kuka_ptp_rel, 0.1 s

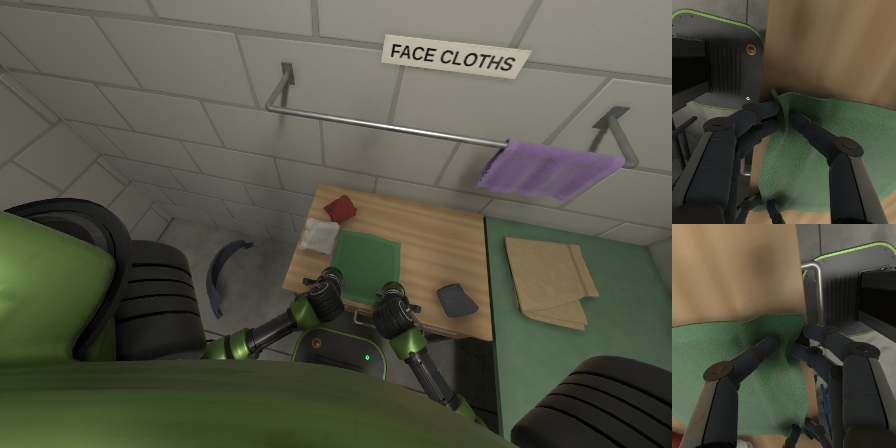R joints -44 -31 125 -35 -67 -125, 297 -103 818, 6 -1 -100, -99 10 -6, 20, tips 0 -15 145, 12 30 148, -12 14 147. L joints -48 -28 123 -36 -70 -121, 297 80 818, 6 0 -100, 99 11 6, 11, tips 0 14 145, 12 -15 146, -12 -13 147. Torso joints 648. Base. Head 14 60. Camera 94 16 1638, 49 12 -87, 24 -97 0

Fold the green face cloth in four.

R: PTP_REL {A1 -0.63, A2 -0.17, A3 -0.13, A4 -1.26, A5 0.30, A6 1.05}
R: GRIP(2.3)
R: SET_thumb({thumb_x 0.0, thumb_y 1.2, thumb_z 0.5})
R: SET_index({index_x 0.0, index_y 1.2, index_z 0.0})
R: SET_middle({middle_x 0.0, middle_y -1.4, middle_z 0.1})
L: PTP_REL {A1 -0.49, A2 -0.13, A3 -0.17, A4 -1.16, A5 0.33, A6 0.89}
L: GRIP(3.8)
L: SET_thumb({thumb_x 0.0, thumb_y -1.9, thumb_z -0.1})
L: SET_index({index_x 0.0, index_y 1.1, index_z 0.0})
L: SET_middle({middle_x 0.0, middle_y 1.3, middle_z 0.0})
